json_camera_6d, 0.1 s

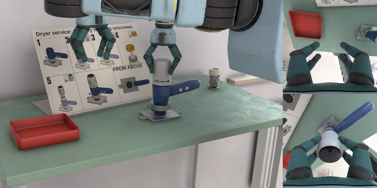R 68 -82 1242, -3 95 32, 98 9 -18, 38, tips 19 -27 130, 19 27 130, -19 29 131, -19 -30 131. L -137 -111 1082, -3 95 31, 83 -16 54, 49, tips 19 33 131, 19 -33 131, -19 -33 131, -19 33 131. Base. Camera 477, 3 -95 -32
{"right": {"position": [0.068, -0.082, 1.242], "rotation": [0.202, -0.304, 0.931, 0.979, 0.092, -0.182], "gripper": 0.038, "thumb": [0.019, -0.027, 0.130], "index": [0.019, 0.027, 0.130], "middle": [-0.019, 0.029, 0.131], "ring": [-0.019, -0.030, 0.131]}, "left": {"position": [-0.137, -0.111, 1.082], "rotation": [-0.560, -0.274, 0.782, 0.828, -0.156, 0.539], "gripper": 0.049, "thumb": [0.019, 0.033, 0.131], "index": [0.019, -0.033, 0.131], "middle": [-0.019, -0.033, 0.131], "ring": [-0.019, 0.033, 0.131]}, "base": [0.000, 0.000, 0.000]}

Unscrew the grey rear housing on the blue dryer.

{"right": {"position": [0.068, -0.082, 1.240], "rotation": [-0.369, -0.303, 0.879, 0.929, -0.092, 0.358], "gripper": 0.024, "thumb": [0.018, -0.001, 0.120], "index": [0.019, -0.012, 0.112], "middle": [-0.019, -0.012, 0.111], "ring": [-0.019, 0.012, 0.111]}, "left": {"position": [-0.137, -0.111, 1.081], "rotation": [-0.560, -0.274, 0.782, 0.828, -0.156, 0.539], "gripper": 0.050, "thumb": [0.019, 0.033, 0.131], "index": [0.019, -0.033, 0.132], "middle": [-0.019, -0.033, 0.132], "ring": [-0.019, 0.032, 0.131]}, "base": [0.000, 0.000, 0.000]}
